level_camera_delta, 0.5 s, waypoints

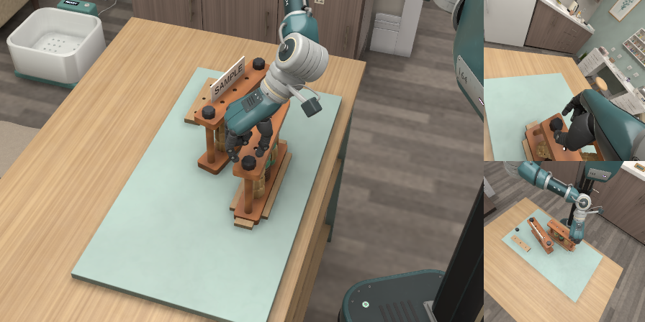R 9 859 844, 0 100 0, -96 0 -29, 19, tips 15 23 124, 15 70 126, 7 43 74, -10 40 66, -21 39 59. Base. Camera 1064, 0 72 69, 100 0 0

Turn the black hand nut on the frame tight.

R500494500500501500509t500492501i500510501m499500510r500502499l501500500 B500500500
